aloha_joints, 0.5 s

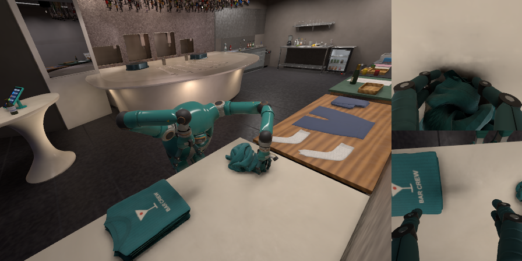R joints 13 128 37 109 129 -93 -49, 403 -308 239, 0 0 -100, 0 100 0, 126, tips 0 -75 146, 12 74 147, -12 74 147. L joints 119 57 -89 93 -85 77 -28, 564 132 18, 5 1 -100, 1 -100 -1, 58, tips 0 38 146, 12 -37 147, -12 -38 147. Torso joints 362. Base. Camera 994 -688 788, -70 52 -48, 62 78 -6
[2.073, 0.987, -1.557, 1.616, -1.475, 1.352, -0.495, 0.46, 0.000, 0.038, 0.146, 0.012, -0.037, 0.147, -0.012, -0.038, 0.147, 0.229, 2.238, 0.652, 1.894, 2.247, -1.626, -0.858, 1.00, 0.000, -0.075, 0.146, 0.012, 0.074, 0.147, -0.012, 0.074, 0.147, 0.362, 0.000, 0.000, 0.000]

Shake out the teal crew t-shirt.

[2.073, 0.987, -1.557, 1.616, -1.475, 1.352, -0.495, 0.32, 0.000, 0.029, 0.146, 0.012, -0.027, 0.147, -0.012, -0.028, 0.147, 0.229, 2.238, 0.652, 1.894, 2.247, -1.626, -0.858, 1.00, 0.000, -0.075, 0.146, 0.012, 0.074, 0.147, -0.012, 0.074, 0.147, 0.363, 0.000, 0.000, 0.000]
